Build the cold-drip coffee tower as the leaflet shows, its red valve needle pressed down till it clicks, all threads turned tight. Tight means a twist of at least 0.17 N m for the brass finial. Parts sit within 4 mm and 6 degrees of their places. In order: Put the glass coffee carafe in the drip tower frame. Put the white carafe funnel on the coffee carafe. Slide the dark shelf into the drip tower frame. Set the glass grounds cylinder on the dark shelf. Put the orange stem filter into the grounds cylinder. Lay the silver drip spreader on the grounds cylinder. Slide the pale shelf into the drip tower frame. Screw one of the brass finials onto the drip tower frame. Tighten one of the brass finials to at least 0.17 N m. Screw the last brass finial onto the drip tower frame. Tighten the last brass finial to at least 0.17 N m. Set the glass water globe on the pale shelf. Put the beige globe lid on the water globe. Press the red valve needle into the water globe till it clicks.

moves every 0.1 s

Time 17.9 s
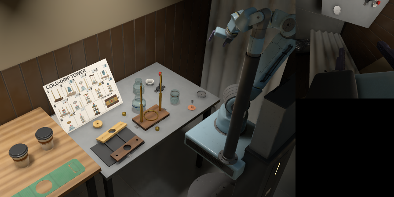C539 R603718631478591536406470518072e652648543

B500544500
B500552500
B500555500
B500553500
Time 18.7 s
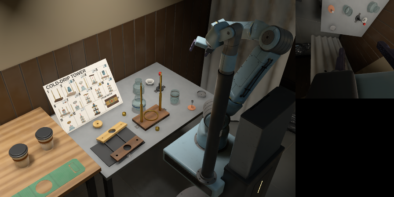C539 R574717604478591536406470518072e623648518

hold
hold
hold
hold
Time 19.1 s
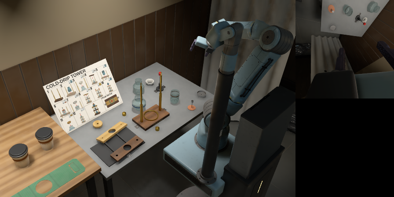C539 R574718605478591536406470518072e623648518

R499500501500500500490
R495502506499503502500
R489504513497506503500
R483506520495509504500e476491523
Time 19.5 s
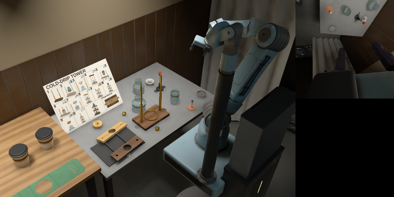C539 R571719609477591534409468525062e621647521

R480507523495511506500e473492528
R479507525494512506500
R478507524494512506500
R476508522494512506500e491505534
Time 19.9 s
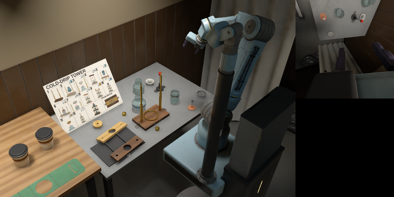C539 R563722618475592530417464542062e610645535

R474508521494512506500e499510536
R470509523493514507500e500514541
R464510524492516507500e498517546
R458511523491518507500e491518547
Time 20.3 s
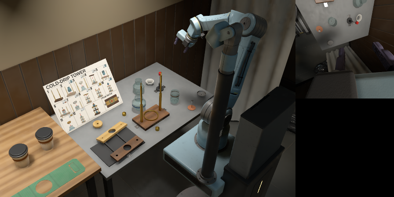C539 R550726628472593525431462562062e610650553

R455512521490518508500e481516542
R451512519490519508500e472514539
R450512519489519507500e468515537
R449512519489519507500
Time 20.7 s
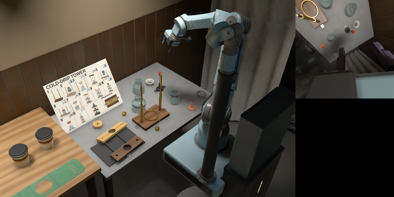C539 R526732638468593517459470586062e599657571

R449512520489520507500
R450512519489520506500
R449512520488520506500
R450512520488519506500
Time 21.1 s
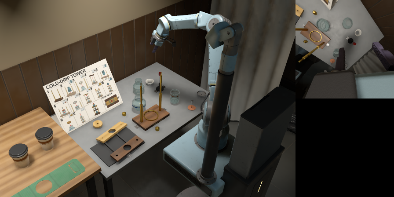C539 R504737646464593511490485598062e583667585

R450512519488519505500e463532530
R456511516489517504500e469533527
R468508512492512503500e478527519
R481504508495507502500
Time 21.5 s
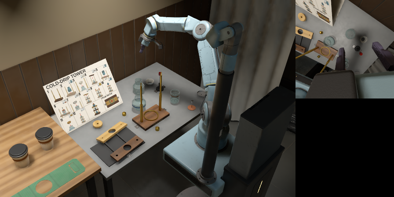C539 R489741652462592505510498599062e570680597

R492501503498503501500
hold
hold
R500500500
R500501500
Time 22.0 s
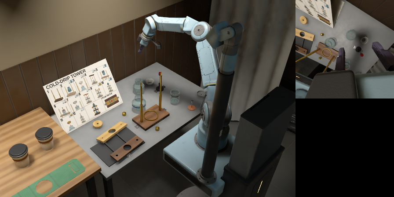C539 R487742653461592505513500599062e568682598

R500504500e500504500
R500509500e500509500
R500515500e500515500
R500520500e500519500
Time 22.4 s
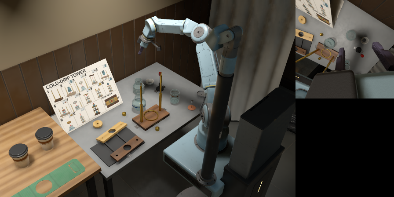C539 R487746653461592505513500599062e568686598

R500524500e501522501
R500525500e501522501
R500522500e500520500
R500519500e500519500
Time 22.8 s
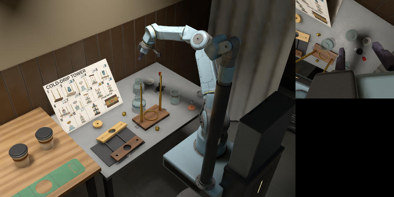C539 R487756653461592505513500599062e568695598

R500519500e500519500
R500519501e500519500
R500518500e500519500
R500518500e500519499
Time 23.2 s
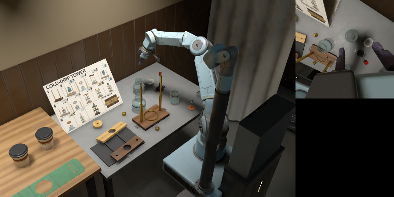C539 R487763653461592505513500599062e568703598

R500519500e500520499
R499521500e500521500
R500521500e501520500
R500520500e501519500
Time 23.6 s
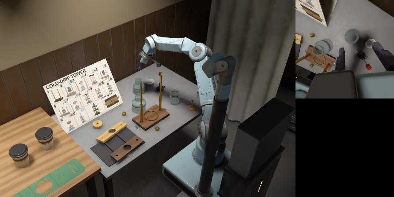C539 R487772653461592505513500599062e568712598

R500518500e501518500
R500516500e500517499
R500519500e500519499
R500520500e500520500
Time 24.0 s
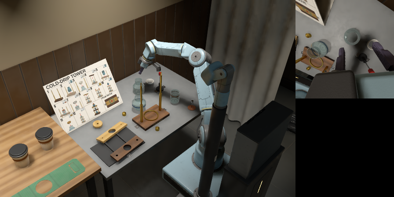C539 R487781653461592505513500599062e568720598

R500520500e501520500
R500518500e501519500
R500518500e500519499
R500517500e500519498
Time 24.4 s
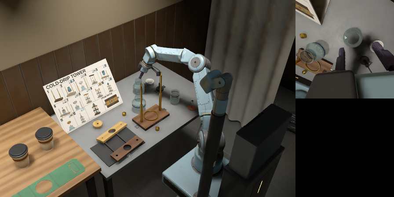C539 R487789653461592505513500599062e568729598

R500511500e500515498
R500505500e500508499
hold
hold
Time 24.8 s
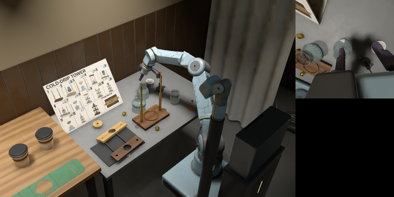C539 R487792653461592505513500599062e568733597

hold
hold
R501500500
R507497499
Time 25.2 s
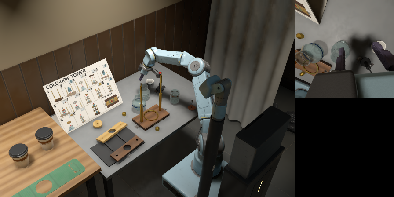C539 R487793653461592505513500599062e568733598

R513492497
R511484493
R507482488
R506494477500500499500
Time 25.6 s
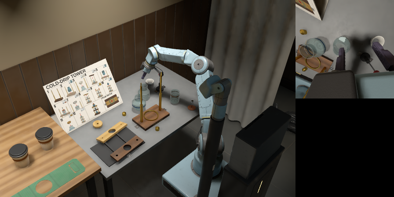C539 R491788651461592505513500599062e573728594

R508509471
R506516476
R504516488
R501511496
